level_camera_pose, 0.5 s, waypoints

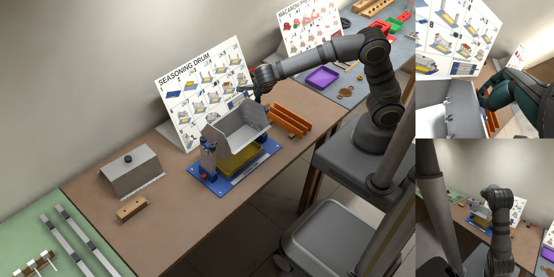R 171 929 1083, 0 100 0, 12 0 99, 8, tips 9 25 104, 14 53 105, 6 38 53. Base. Camera 1116, -1 72 69, 100 1 0
R543732521500600500512500599008t500500500i500500500m500500500 B500500500

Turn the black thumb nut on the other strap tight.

R543732521500600500513500599015t501494500i500506500m500500501
